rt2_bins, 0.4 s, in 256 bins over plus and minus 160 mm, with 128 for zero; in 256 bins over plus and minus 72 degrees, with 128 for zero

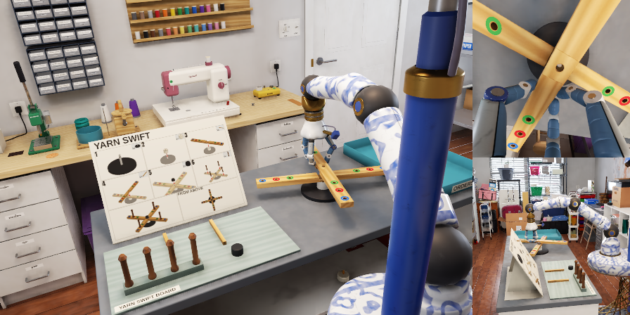R 647 7 91, -3 -4 -100, 12 99 -4, 28, tips 0 -34 147, 11 11 143, -11 12 142. Base. Camera -421 426 641, 90 -13 -42, -18 -98 -8

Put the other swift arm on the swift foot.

0 129 128 111 128 128 128 233 128 128 128 128 128 128 128 128 128 128 128 128
